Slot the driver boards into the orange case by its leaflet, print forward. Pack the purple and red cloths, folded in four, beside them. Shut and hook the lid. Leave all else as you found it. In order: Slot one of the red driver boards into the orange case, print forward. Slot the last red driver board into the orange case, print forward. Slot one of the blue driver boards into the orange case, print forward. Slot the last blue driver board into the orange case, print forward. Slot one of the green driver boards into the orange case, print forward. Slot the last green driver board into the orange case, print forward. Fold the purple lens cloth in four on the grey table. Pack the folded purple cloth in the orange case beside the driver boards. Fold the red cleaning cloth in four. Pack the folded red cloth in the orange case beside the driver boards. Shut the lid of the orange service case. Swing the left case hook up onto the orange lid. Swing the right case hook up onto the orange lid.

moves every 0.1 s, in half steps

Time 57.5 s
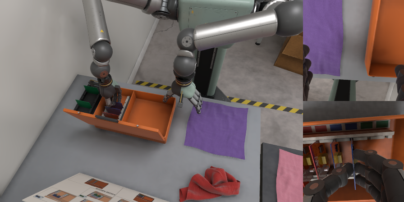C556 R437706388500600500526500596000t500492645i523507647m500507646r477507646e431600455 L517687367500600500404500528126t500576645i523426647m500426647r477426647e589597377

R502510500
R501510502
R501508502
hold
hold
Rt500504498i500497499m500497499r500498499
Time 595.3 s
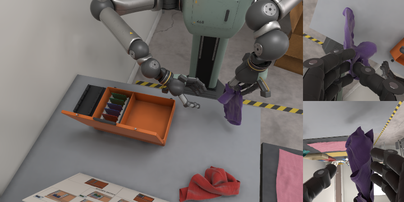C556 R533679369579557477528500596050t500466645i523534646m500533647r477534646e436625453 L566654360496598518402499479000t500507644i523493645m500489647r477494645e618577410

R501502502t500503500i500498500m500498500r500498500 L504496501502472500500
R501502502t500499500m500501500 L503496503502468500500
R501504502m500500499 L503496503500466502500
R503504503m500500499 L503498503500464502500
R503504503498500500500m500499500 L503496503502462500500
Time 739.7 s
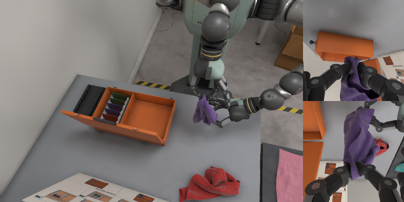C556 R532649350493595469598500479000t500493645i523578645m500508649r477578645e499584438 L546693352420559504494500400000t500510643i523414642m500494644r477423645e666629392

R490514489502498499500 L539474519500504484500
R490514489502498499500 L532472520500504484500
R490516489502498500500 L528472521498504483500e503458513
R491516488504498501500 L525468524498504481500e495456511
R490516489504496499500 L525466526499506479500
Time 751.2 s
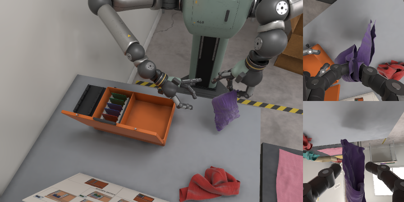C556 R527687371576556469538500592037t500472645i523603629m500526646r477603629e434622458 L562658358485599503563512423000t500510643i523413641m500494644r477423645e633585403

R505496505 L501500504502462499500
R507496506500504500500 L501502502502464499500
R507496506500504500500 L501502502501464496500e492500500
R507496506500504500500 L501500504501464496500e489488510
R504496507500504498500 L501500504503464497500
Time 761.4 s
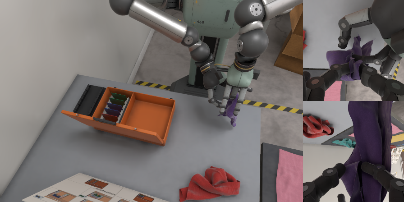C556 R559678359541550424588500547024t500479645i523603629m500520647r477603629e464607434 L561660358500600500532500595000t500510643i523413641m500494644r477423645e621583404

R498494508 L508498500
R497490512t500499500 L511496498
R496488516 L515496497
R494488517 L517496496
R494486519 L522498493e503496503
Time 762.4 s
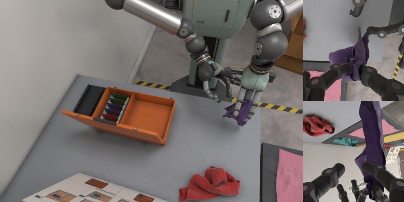C556 R555674366543550425587500550026t500477645i523603629m500521647r477603629e457605440 L572660354500600500532500595000t500510643i523413641m500494644r477423645e628582405

R481506512500490500500e464518520 L531500489
R478508513500488500500e468518521 L531500489
R480510514500488500500 L533502489
R481512512500488500500 L533502491
R481514510500488500500 L531506491
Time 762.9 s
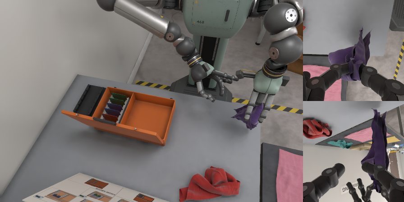C556 R550676369551550430581500559026t500477645i523603629m500521647r477603629e448610446 L580661351500600500532500595000t500510643i523413641m500494644r477423645e634583405

R482514508498490500500 L529510490
R484514507498490500500 L529516490
R486514507500488500500 L528522492
R486514505500488500500 L524526493e508508494
R489514504500488500500 L517526496
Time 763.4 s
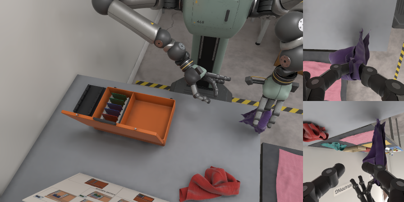C556 R546681371558550436574500567026t500477645i523603629m500521647r477603629e441617451 L588666348500600500532500595000t500510643i523413641m500494644r477423645e639585404

R489514504500488500500 L504524501500500498500
R489516504500490500500 L495524505499500498500
R489518502500490500500 L486524509499500498500
R492520500500488500500 L479524512499500496500
R492520500500488500500 L474522513
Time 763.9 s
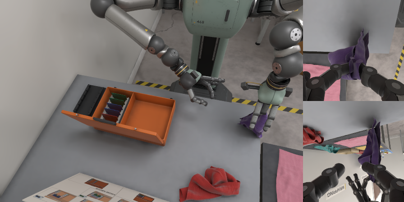C556 R543685371565550442567500575026t500477645i523603629m500521647r477603629e438622453 L586673349502600499532500595000t500510643i523413641m500494644r477423645e637588401

R492518500500488500500 L470522514499500498500
R496520499500488500500 L470520516499500498500
R496520499500490502500e501506494 L470518516499500498500
R498520500500490502500 L472518516499500498500
R500518498498488500500 L474516514499500498500
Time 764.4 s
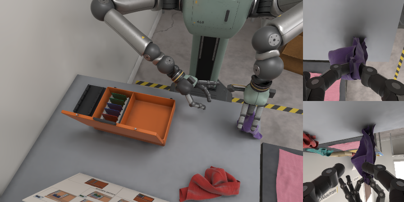C556 R542691371570550449558500581026t500477645i523603629m500521647r477603629e437625452 L578679352505600498532500595000t500510643i523413641m500494644r477423645e632590399

R499522498500488500500 L474514514
R499522498500488500500 L472514514500500498500
R501518496500490500500 L472512514e468502495
R499518496500490500500 L472512516
R499516498500490500500 L476510515499500498500
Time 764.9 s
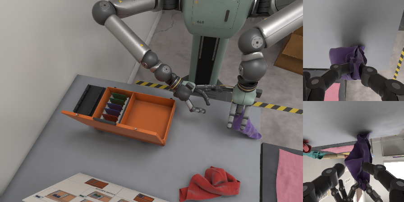C556 R542697369575550457549500587026t500477645i523603629m500521647r477603629e438628450 L570683355507600498532499595000t500510643i523413641m500494644r477423645e626590397

R500514500500490500500 L476508513
R500510500500492500500 L479506512
R500506500500494500500 L483504510
R502504500498494501500 L488504509
R502504500 L490502508
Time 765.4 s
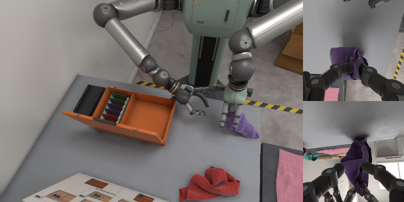C556 R541700369578550463543500590026t500477645i523603629m500521647r477603629e439630448 L565685358508600498532500595000t500510643i523413641m500494644r477423645e621591396

R502502500500498500500 L492500506
L497500503
R500498500500498500500 L500500502
hold
R501500502 L501498502
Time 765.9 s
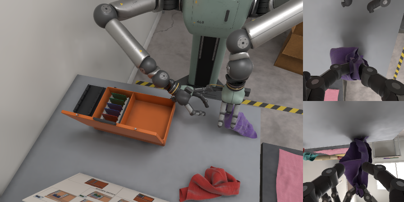C556 R541700369579550464541500591026t500477645i523603629m500521647r477603629e439630448 L563685358508600498532500595000t500510643i523413641m500494644r477423645e620592396

hold
L501498502499500498500
hold
hold
hold
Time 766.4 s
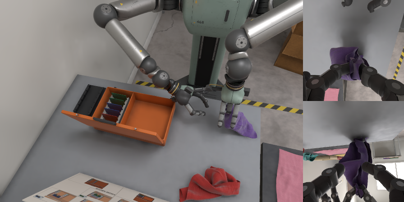C556 R541700369579550464541500591026t500477645i523603629m500521647r477603629e439630447 L563685358509600497532500595000t500510643i523413641m500494644r477423645e620592396

hold
hold
hold
hold
hold
R501496504500504500500t500501500m500499500
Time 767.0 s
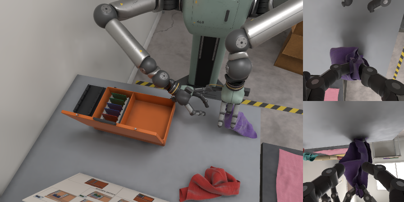C556 R541700369579550464541500591026t500477645i523603629m500521647r477603629e439630448 L563685358509600497532500595000t500510643i523413641m500494644r477423645e620592396

R503496507500508500500m500498500 L500498502
R505492514500514500500t500505498i500499501m500491497r500499501 L497498503
R508490518500520500500t500501500i500499500m500499500r500499500e493492511 L495500505
R509488523500526500500t500502500m500496499e496490509 L495500505
R511488523502528500500t500507498i500498502m500490497r500498502 L493500504
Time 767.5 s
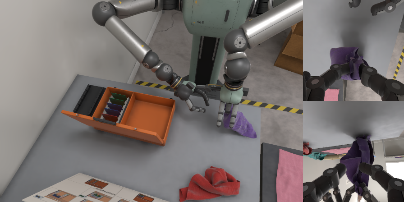C556 R542699372573550453555500584019t500480644i523600632m500516646r477600632e437629450 L562685359509600497532500595000t500510643i523413641m500494644r477423645e619592396

R511490523502530500500t500499501i500503497m500501501r500503497 L491500504
R512490521502532500500t500499501i500503497r500503497 L491500504
R510492519501532502500t500498501i500504496m500507502r500504496 L493498504
R511492515500532502500 L493498503
R512494509500532500500i500504496r500504496e526488469 L493500503
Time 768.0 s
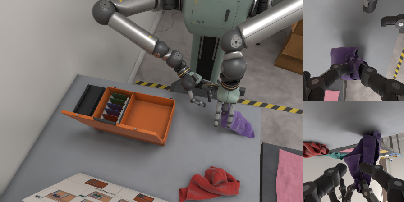C556 R545697377555551434577500564019t500481645i523599633m500517646r477598633e439627448 L560686359509600497532500595000t500510643i523413641m500494644r477423645e617592396

R511498507502532500500e536480461 L493500504
R514498503502532500500e551474450 L491500504
R516498500500530500500e564466445 L493500504
R521498499500530500500i500504496r500504496e587460434 L492500506
R525500498502532500500 L493500504
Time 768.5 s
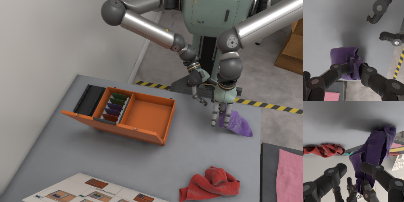C556 R547697376534552422592500540020t500481645i523598633m500518646r477598633e454619435 L557686360509600497532500595000t500510643i523413641m500494644r477423645e614592396

R530500495502532500500 L493500504
R530498493502530500500i500504496r500504496e645472433 L493500504
R528498494502526500500r500506494e634478453 L493500503
R524498495502524500500e622474471 L493498504
R515500495500518500500i500506494e591476486 L495498505
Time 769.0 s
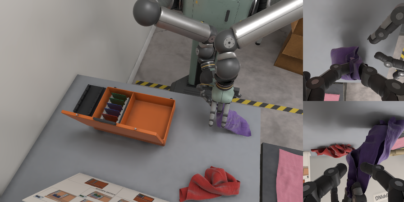C556 R554697374513553416599500515020t500481645i523598633m500518646r477599633e489611421 L555686360509600497532500595000t500510643i523413641m500494644r477423645e612593395

R507500497500512500500r500504496e558478497
R502500500
R500498502i500504496
hold
hold
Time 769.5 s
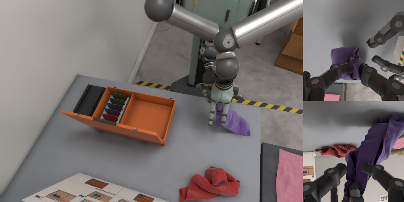C556 R555697373508553416600500510020t500481645i523598633m500518646r477598633e497608421 L555686360509600497532500595000t500510643i523413641m500494644r477423645e612593396

Rr500504496
hold
R499500504i500504496
hold
R499500504r500504496
hold
Ri500504496
hold
R500500502r500504496
R498500500r500506494
R495502497i500506494
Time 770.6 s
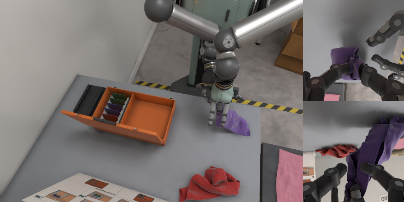C556 R554697373509553416600500510020t500481645i523598633m500518646r477598633e496608421 L555686360509600497532500595000t500510643i523413641m500494644r477423645e612593396

R492504492
R491506488i500504496r500504496
R491508488i500504496
R493506488
R493506486i500504496
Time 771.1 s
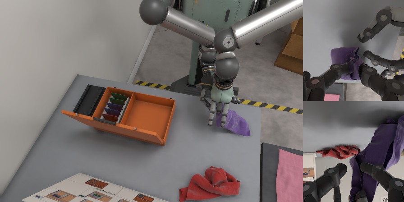C556 R552699369509553416600500510020t500481645i523598633m500518646r477599633e492611420 L555686360509600497532500595000t500510643i523413641m500494644r477423645e612593396

R493506484
R495504485r500504496
R495502485
R497504485i500504496
R497504485
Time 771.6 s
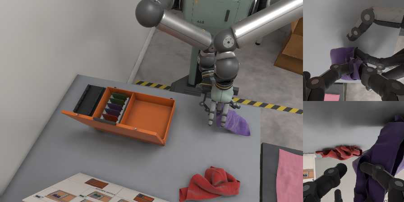C556 R551701364509553416599500510020t500481645i523598633m500518646r477598633e488613420 L555686360509600497532500595000t500510643i523413641m500494644r477423645e612593396

R497502485r500504496
R499500487500502500500
R500500492i500504496
R503500497
Rr500504496
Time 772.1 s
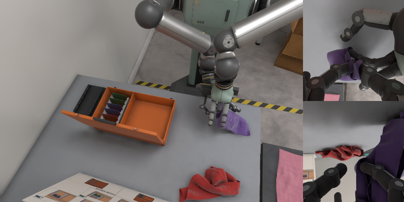C556 R551702361508553416600500509020t500481645i523598633m500518646r477598633e487614420 L555686360509600497532500595000t500510643i523413641m500494644r477423645e612593396

R500498502
Ri500504496
hold
Rr500504496
hold
R501498502500498500500
R500498502500496500500i500504496
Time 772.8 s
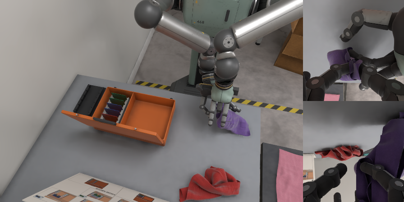C556 R551702361509553416599500510020t500481645i523597634m500518646r477597634e487614420 L555686360509600497532500595000t500510643i523413641m500494644r477423645e612593396

R498498501500492502500r500504496
R498498500498484501500
R496498499498478500500
R492498498500474500500
R495498497500470500500i500504497r500504497
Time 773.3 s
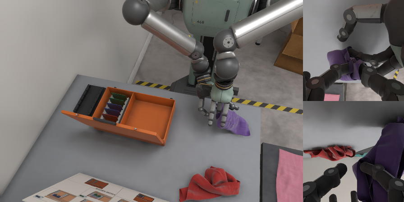C556 R550702361523553419596501528020t500481645i523597634m500518646r477597634e475613425 L555686360509600497532500595000t500510643i523413641m500494644r477423645e612593396

R497496495500470500500e429514531
R497496495500470500500e423534529
R495498495500470500500i500504496r500504496e430544527
R497500495500470500500e436546526
R499500496500470500500i500504497r500504497e447544525
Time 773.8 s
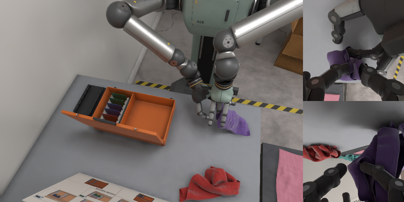C556 R550702359545554429585500553020t500481645i523599632m500518646r477599632e458620432 L554686360509600497532500595000t500510643i523413641m500494644r477423645e612593395

R497500493498470500500i500502498r500503498e458538521
R499498494498468500500i500504497r500504497
R501498494500470500500r500501499
R501500494500472500500i500501499
R501500496500476500500
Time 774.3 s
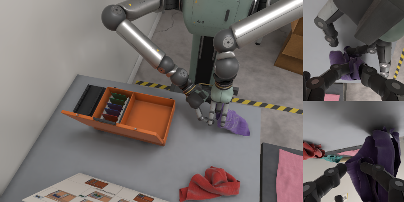C556 R551702358563553443567500574020t500481645i523601630m500518646r477602629e451625436 L554686360509600497532500595000t500510643i523413641m500494644r477423645e612593395

R500498498500484500500i500501499
R502498500500490500500
R502500500
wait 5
R502498500
hold
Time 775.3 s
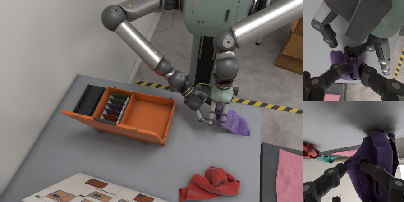C556 R551702357567553447562500578020t500481645i523601631m500518646r477602629e450626436 L554686360509600497532500595000t500510643i523413641m500494644r477423645e612593395

hold
R504498501
R508498500
R511498498
R513500497
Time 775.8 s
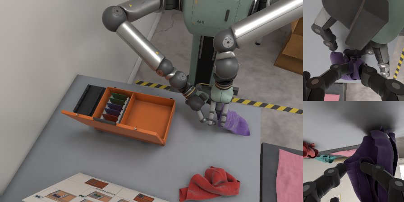C556 R552702357567553447562500578020t500481645i523601631m500518646r477602629e451626435 L554686360509600497532500595000t500510643i523413641m500494644r477423645e612593395

R513500497
R511500498
R509500498
R508500500
R504498501
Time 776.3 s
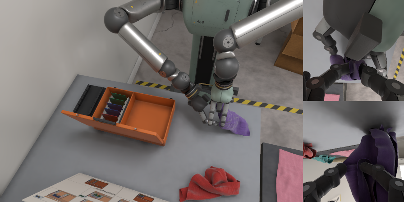C556 R555702356567553447562500578020t500481645i523601631m500518646r477602629e453627434 L554686360509600497532500595000t500510643i523413641m500494644r477423645e612593395

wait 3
R501498502t500501500m500499500
R503498503t500503499i500501499m500495498
R505500503t500511496i500499501m500483493r500497503
R505500505t500518492i500496503m500473487r500494505
R505500505t500519492i500493505m500474487r500494505
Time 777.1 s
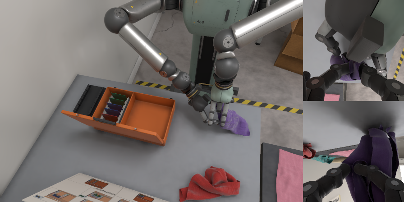C556 R556702356567553447562500578000t500488642i523599632m500505641r477600631e453627433 L554686360509600497532500595000t500510643i523413641m500494644r477423645e612593395

R505498505i500493505m500481491r500494505
Rt500515494i500493505r500494505
R503498503i500493504m500481490r500494505
R503500503t500516493i500493504m500480489r500494504
R503500503t500517492i500493504
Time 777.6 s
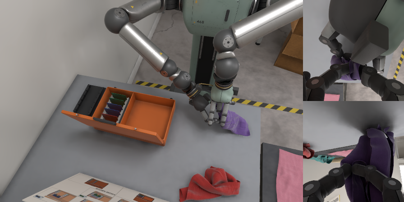C556 R556703357567553447562500578000t500489643i523588640m500505642r477590639e454627433 L554686360509600497532500595000t500510643i523413641m500494644r477423645e612593395

Ri500493504
R501498502i500493504m500479488
Ri500493503r500503498
hold
hold
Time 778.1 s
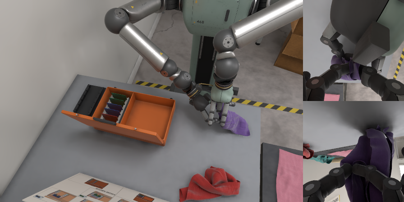C556 R557703357567553447562500578000t500489643i523578645m500505643r477585643e454627433 L554686360509600497532500595000t500510643i523413641m500494644r477423645e612593395

R497496503500498502500
R493494504501496502500
R486492507503494505500
R482490508503492505500
R479488510504490507500e495478511
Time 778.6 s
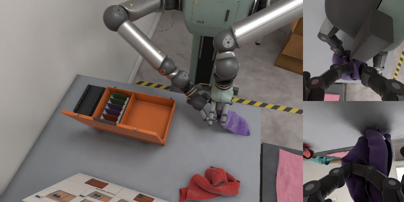C556 R554701358567556451559500581000t500489643i523577645m500505643r477585642e452625435 L554686360509600497532500595000t500510643i523413641m500494644r477423645e612593395

R477490509504490507500e498476510
R477488509504490507500e493486511
R479488510505490505500e489496512
R479490510504490507500e489498512
R479490510504492507500e492500508
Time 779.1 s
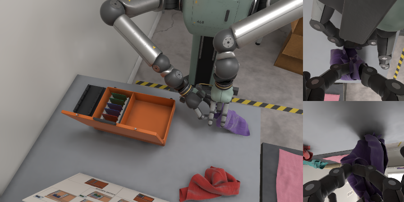C556 R547699360568562460551500586000t500489643i523577645m500505643r477586642e450621438 L554686360509600497532500595000t500510643i523413641m500494644r477423645e612593396

R486492507503494505500e494496507
R490494506501494502500
hold
hold
hold
R501498502
